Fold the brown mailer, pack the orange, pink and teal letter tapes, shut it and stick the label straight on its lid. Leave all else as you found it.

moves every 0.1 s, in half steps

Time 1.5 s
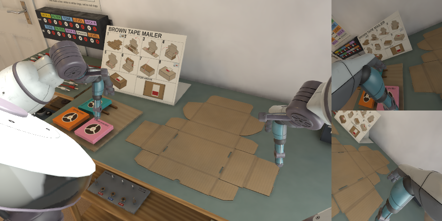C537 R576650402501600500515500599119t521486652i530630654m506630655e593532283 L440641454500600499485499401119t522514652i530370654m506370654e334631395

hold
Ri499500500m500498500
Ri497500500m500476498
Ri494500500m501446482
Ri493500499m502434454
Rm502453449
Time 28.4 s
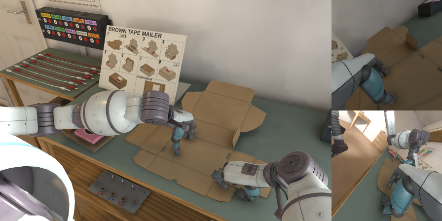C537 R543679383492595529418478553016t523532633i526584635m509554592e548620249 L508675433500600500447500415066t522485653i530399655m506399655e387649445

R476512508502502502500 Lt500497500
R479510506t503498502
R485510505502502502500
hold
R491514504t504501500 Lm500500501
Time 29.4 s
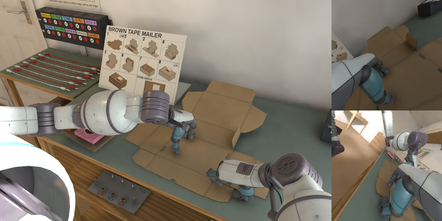C537 R539677383489594532420473553020t526529635i526584635m509554592e547620248 L508675433500600500447500415065t520486653i531400654m505399654e387649445

R495488503508500514500 Li499499501m501500501
R497484504510500514500t501507498
R497482504511500516500 Lt504496501
R497480506511502518500t500508497e493508495 Lt504496500
R495478507511500518500t500508497e493510495 Lt505496501
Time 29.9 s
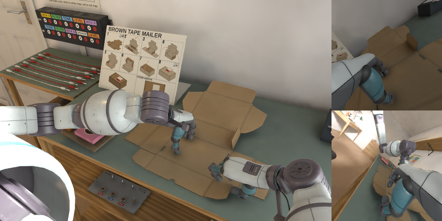C537 R538671384477589540424458550018t526531633i526584635m509554592e546621246 L508675433500600500447500415064t520485653i530400655m506399655e387649445

R488472512512500514500t499508498e494510497 Lt505496500
R479468516508502510500t499507499
R462470528507506495500
R444478539506508481500
R433498545503508470500t499499502
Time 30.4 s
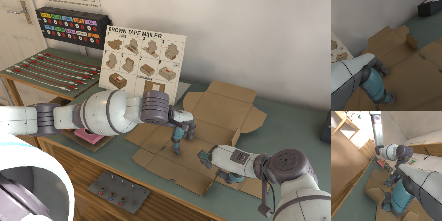C537 R529663390483587546424458550007t524542628i526584635m509554592e546619245 L508675433500600500447500415064t522484653i530399655m506399655e387649445

R431518546501508464500t500496503 Lt504498500
R437534544504508466500t500492505e509500520
R447532537509508473500t500494503
R457534527509506481500t500495503 Lt503498501
R468534521510504490500t501496502
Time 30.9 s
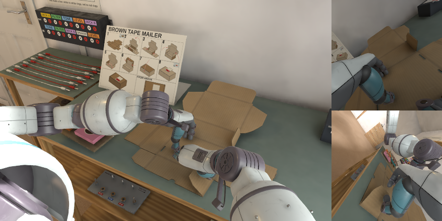C537 R516671399508586550419476554016t524533634i526584635m509554592e548621250 L508675433500600500447500415064t522484653i530400655m506399655e386649445

R479528515509502494500 Lm500499500
R488520508 Lt503499500
R495512505504500499500 Li500499499
R499506504
R499504504t500500499 Lt502500500
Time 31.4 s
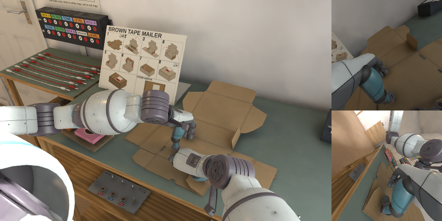C537 R513674401510584553419476554017t525531635i526584635m509554592e546625250 L508675433500600499447499415064t522484653i530399654m506399654e387649445

Rt500501499 Li500499500
Li500500501
Rt499501499
R504502501t499501499
R511492494503502496500t500505500i501496501 Lm499499501
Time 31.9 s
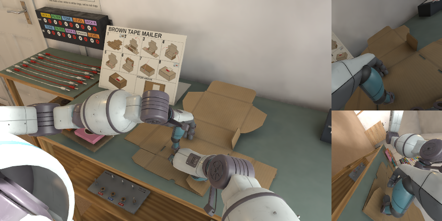C537 R513674401510584553419476554016t524533633i526584635m509554592e546625250 L508675433500600500447500415064t522484653i530399655m506399654e387649445

R521478485507502493500
R526474482509502494500i500495500
R526478480510504492500t500502500i500495500
R526486482506502489500i500495500 Lt502501500
R525494484501500486500t500502500i501495500 Lt502501501
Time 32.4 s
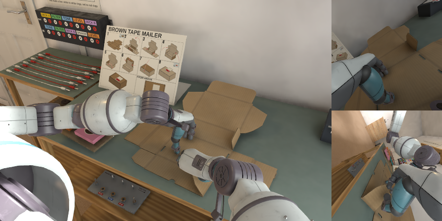C537 R520668396519579559418480554007t524538633i526576636m509554592e547614243 L508675433500600500447500415064t521484653i529399655m506399654e386649445

R525500486497502485500t500502500i501495500 Li501500500
R525502486495502485500t500503500i501495500 Lm500498501
R523504484495500485500t500504500i500495500 Li501499500
R523502484495500485500t500504500i500495500 Lt502501500
R523502484495500485500t500504500i500495500 Lm500498501
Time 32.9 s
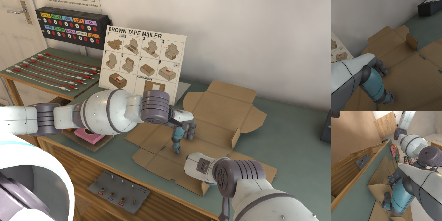C537 R526668391531577555416494555000t524543634i527568636m509554592e548606241 L508675433500600499447500415064t522484654i530399655m506400654e387649445

R525502486495502485500t500504500
R518504491t500505500
R509502497498500498500t500501499i500498499 Lt502502500
R504502501t501507496i502492495m500500498
Rt502513492i503486491m500499496
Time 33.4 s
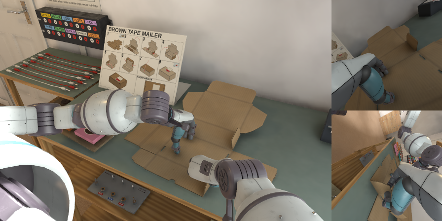C537 R530668390535577554417500555000t524546633i528565635m509554591e549603240 L508675433500600500447500415064t522484653i530399655m506400654e387649445

Rt502517490i503483489 Lm500497501
Rt502516491m500500496
Ri503483489m500500496
Rm500500496 Lt501502500
Rm500500496 Li499499500
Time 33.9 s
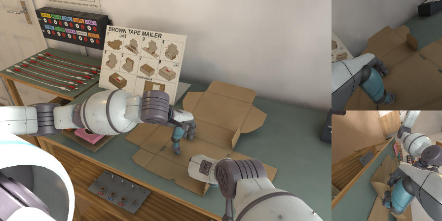C537 R529668390535577554417499555000t525547633i528565635m509554585e549603240 L508675433500600500447500415064t522485653i530399655m506400654e387649445

R504502501498500500500m500500496
R510498510482500509500
R518494522464500522500m500501497
R523492531452500530500 Lm500497501
R524494535448500531500
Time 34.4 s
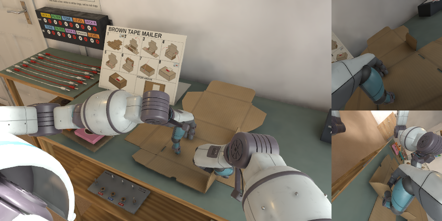C537 R532667393521592532417500555000t525547633i528565635m509555580e550615250 L509675433500600500447500415064t523484653i529398655m506399654e387649445

R524496535447500533500m500501498
R524500535447500533500 Lt499504500
R522504535448500531500 Lt497504501i500501501
R520508536446500531500 Lt496505501i501502501
R520514534446500531500e503520631 Lt495505500m500499501
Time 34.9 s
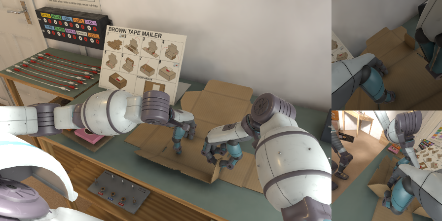C537 R535668399491599487417499555000t525547632i528565635m509556578e553630283 L509675433501600500448500415064t525483654i530398655m506398655e387649445

R521520532448500531500e498514624 Lt494506500i501502500
R519524528450500530500 Lt494506500i500502499
R516528525452498528500 L498518500t496504500i500500499
R513528521459498525500e488502591 L498502500t498497500i500501500m500502500
R509528516464498520500e493488572 L498480500t499492500i500503500m500504500
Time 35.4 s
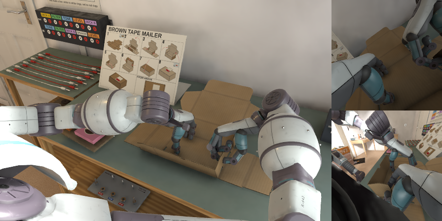C537 R539671404466580450416499555000t525547632i528565635m509556578e550633312 L508675433500600500447500415064t521484654i530399655m506399655e387649445

R507522507473500513500e499484551 L498462500t500499500i500501500m500501500
R504516503484500507500e501486531 L500454500i500499500
R502512498491500504500e501488516 L500466498m500499500
Re503492507 L502480498
R500510500
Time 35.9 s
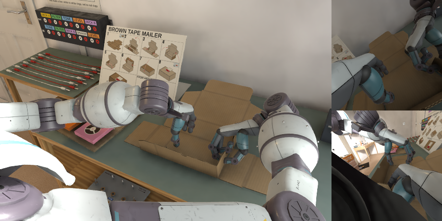C537 R539673404462571442417500555000t525547632i528565635m509556578e550629320 L508666433500600500447500415064t521484654i530399655m506399655e389646447

hold
hold
hold
L498462479t500497500i500503500m500503500
L496426457500498500500t500495500i500505500m500505500e534478502
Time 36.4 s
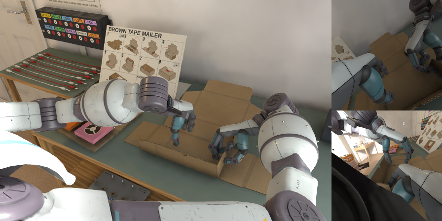C537 R539673405462571441417500555000t525547632i528565635m509556578e550629320 L508661430500600499447499415061t521483654i530401655m506401655e390645447

L492426430t500495500i500505500m500505500e543474500
L491452413t500496500i500505500m500505500e543460510
L499490416t500496500i500506500m500505500e538450515
L508518432498500502500t500496500i500506500m500505500e534450516
L509530461495500503500t500496500i500506500m500505500e520458516
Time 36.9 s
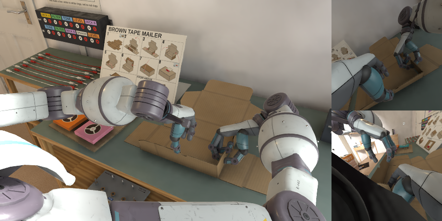C537 R539673405462571442417500555000t525547632i528565635m509556578e550629321 L507656411500600499448499415046t521476654i530410655m506409655e400635450

L506530487495500503500t500495500i500506500m500505500e503464519
L504528503495500503500t500495500i500506500m500505500e495468517
L501532504495500503500t500495500i500506500m500506500e492488511
L502530502496500501500t500495500i500506500m500506500e491504503
L502530500496500501500t500495500i500506500m500506500
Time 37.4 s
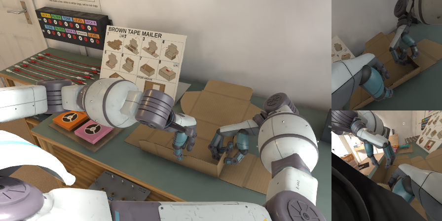C537 R539673405462571441417500555000t525547632i528565635m509556578e550629321 L508663411498600496448495415030t521469654i530420655m506418655e400629453

Lt500494500i500506500m500506500
L500506502t500494500i500506500m500506500
Lt500494500i500506500m500506500
L502502500498500502500t500499500i500506500m500506500
L502502502491500504500t500501499i500507499m500506499
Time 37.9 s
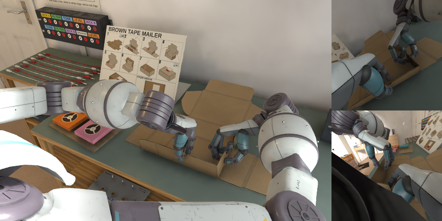C537 R539673405462571442417500555000t525547632i528565635m509556578e550629321 L508665411496600494448493415016t521465654i530429655m506428655e400630452

L503502505486500508500t500501499i500507499m500506499
L503500505484500509500i500506500m500505500
L504500503482500511500m500504500
L504500503482500511500t500497500i500500499m500499500e504496501
L504502503484502509500t501490498i500504498m500500499e505484507
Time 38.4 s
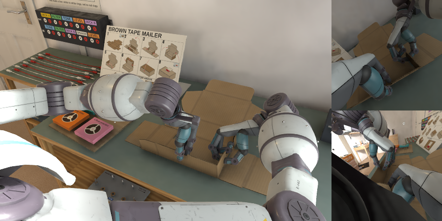C537 R539673405462571441417500555000t525547632i528565635m509556578e550629321 L508665411487597479450475417010t521465653i530436654m506433654e400631452

L502500502491500506500t502480495i499509496m500504498
Lt503472490i499515493m500508496
Lt502475491i499516492
Lt503475491i500518492m501508496
Rt501514494i503484490
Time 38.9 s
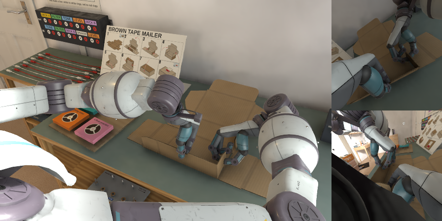C537 R539674404462571441417500555000t525547632i528565635m509556578e550629320 L508665411486596477450472418000t521457652i526439653m506436653e401629452

Rt500506497i501492496 Lt504475491
Rt500499500i500499500 Lm500507497
Ri500501500
hold
Rt500500499i500501500
Rt500498499i500502499
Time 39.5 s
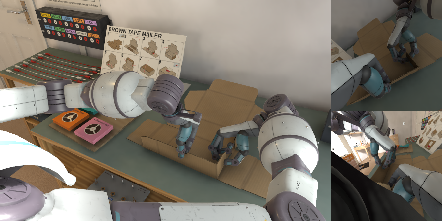C537 R539674404462571441417500555000t525545633i528566636m509556578e550629320 L508665411486596477450473418000t520458652i526439653m506436653e401629452

Rt500494500i500507499m500499502
Rt500489501i499513500m500499507
Rt500489501i498513500
Rt500491501i498510500m500500507
Rt500496500m500500507 Li503518491
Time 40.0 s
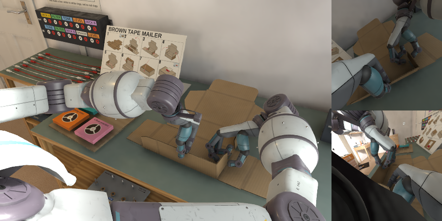C537 R539674404462571441417500555015t524532633i526581635m509555586e550629320 L508665411486596477450473418000t520458652i526439653m506436653e401629452

Rt500499500m500500507
R504482509504498501500t500502500
R512458523512496502500 Lt503474490i500517492
R517444530518498501500e508474514 L502506500
R522446524520498500500 L502514502
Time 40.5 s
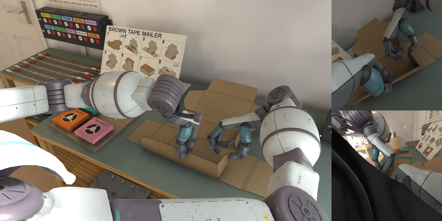C537 R541668408462574445416496554016t524533633i526583635m509555592e551626322 L508665411486596477450473418000t522458652i531440653m506437652e401629452

R536458501525500496500 L502518500i496514493m500504498
R553472475534502494500 L500526500
R570488448541504489500 L500526500i498514493m500505498
R578504431545506488500e522488378
R575522424545508488500e514490366
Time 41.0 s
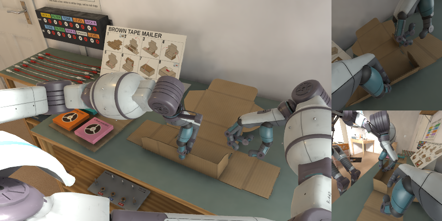C537 R556661401468591475416485552016t524533633i526583635m509555592e556622304 L509666412486596476450473418000t520459652i526442652m506439651e401630452

R571538423543508487500e503494369
R562550428539508487500e496496377
R555554433535508488500
R541550451526506491500
R525544472515504495500
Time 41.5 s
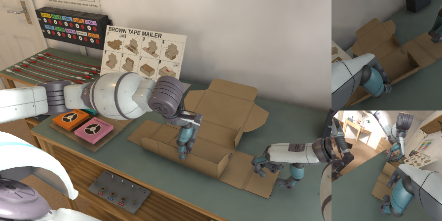C537 R572673384478597509417477551016t524533633i526583635m509555592e555621274 L509666411486596477450473418000t520459652i526442652m506439652e401630452

R510540492507502497500
R502534500
R500524502
R500514502
R500514502
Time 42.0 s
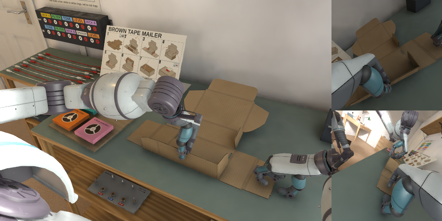C537 R573679383481597512417477551015t524533633i526583635m509555592e554623272 L509666411487596477450473418000t520459652i526442652m506439652e401630452

Rt500499500 L498522502
hold
Rt500498501
hold
R495512503
R487512504501502504500
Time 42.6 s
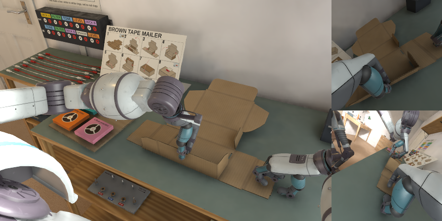C537 R573679383481598512417478551016t524533633i526583635m509555592e554622272 L509666411486596477450473418000t520459652i526442652m506439651e401630452

R481512505501504504500
R479510504501504504500
R479510504501504504500
R481510503t502499501
R483510503499502504500t502500501
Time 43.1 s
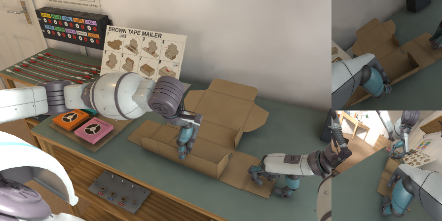C537 R569679383482597513419477554018t522531634i526583635m509555592e554622268 L509666412486596477450473418000t520459652i526442652m506439652e401630452

Rt503501501
Rt504502500
R489514504
Rt505504499
R491508504503500507500
R491502504504500511500t505505498
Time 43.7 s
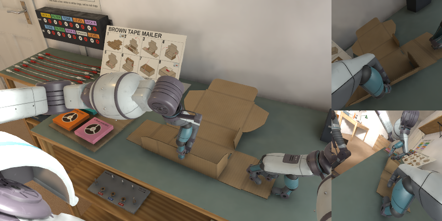C537 R568678383480597514419475554019t523529635i526583635m509555592e554622268 L509666412486596476450473418000t520459652i526442652m506439652e400630452

R491494503506500511500t504506498e498500498
R495488503506500511500t503507498e499498496
R493484503508500514500e498502498
R493484505508500514500t503508497
R493482505509500516500
